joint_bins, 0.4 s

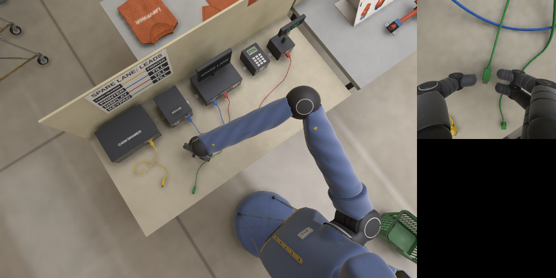R joints 115 13 -123 97 -57 21 -28, 775 37 32, -1 5 -100, -93 -36 -1, 36, tips 0 -30 159, 15 28 160, -15 28 160. Torso joints 572. Base. Camera 633 99 1339, 12 -12 -99, -69 -72 1

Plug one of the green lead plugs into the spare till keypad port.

127 126 128 127 129 127 127 60 128 128 128 128 128 128 128 128 128 128 128 128 128
